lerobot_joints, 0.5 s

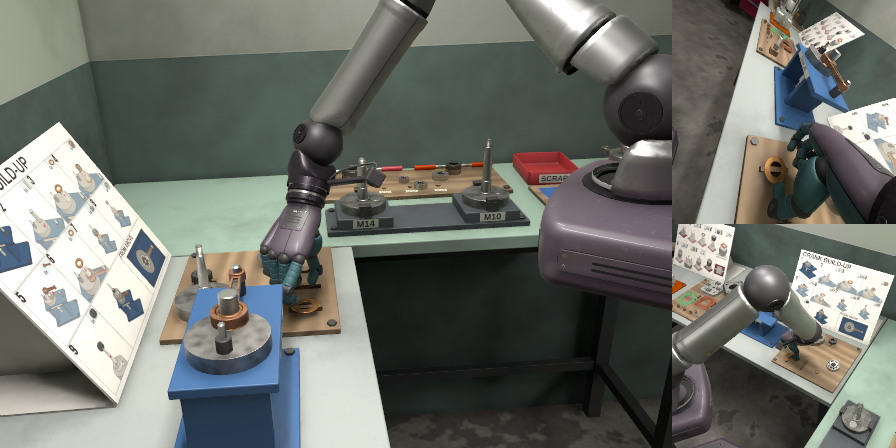R joints 9 54 24 98 30 37 -120, 473 185 25, 0 0 -100, -18 98 0, 30, tips 16 16 107, 16 78 108, 6 44 74, -10 40 66, -21 39 60. Torso joints 709. Base. Camera -17 837 491, 50 -77 -40, -84 -53 -4
{"j1.pos": 8.7, "j2.pos": 54.4, "j3.pos": 24.2, "j4.pos": 98.0, "j5.pos": 30.2, "j6.pos": 36.6, "j7.pos": -119.5, "grip.pos": 32, "thumb_x.pos": 15.9, "thumb_y.pos": 15.8, "thumb_z.pos": 106.9, "index_x.pos": 16.1, "index_y.pos": 78.4, "index_z.pos": 107.5, "middle_x.pos": 6.0, "middle_y.pos": 43.9, "middle_z.pos": 74.3, "ring_x.pos": -9.7, "ring_y.pos": 40.3, "ring_z.pos": 66.1, "little_x.pos": -21.1, "little_y.pos": 39.1, "little_z.pos": 59.7, "t1.pos": 709.2, "forward.pos": 0.0, "left.pos": 0.0, "turn_left.pos": 0.0}

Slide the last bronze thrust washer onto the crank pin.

{"j1.pos": 8.7, "j2.pos": 56.2, "j3.pos": 24.2, "j4.pos": 97.4, "j5.pos": 29.8, "j6.pos": 35.8, "j7.pos": -120.3, "grip.pos": 31, "thumb_x.pos": 15.8, "thumb_y.pos": 15.6, "thumb_z.pos": 106.7, "index_x.pos": 16.1, "index_y.pos": 78.5, "index_z.pos": 107.5, "middle_x.pos": 6.0, "middle_y.pos": 43.9, "middle_z.pos": 74.5, "ring_x.pos": -9.7, "ring_y.pos": 40.1, "ring_z.pos": 66.6, "little_x.pos": -20.9, "little_y.pos": 38.9, "little_z.pos": 60.2, "t1.pos": 709.2, "forward.pos": -0.1, "left.pos": 0.0, "turn_left.pos": 0.0}
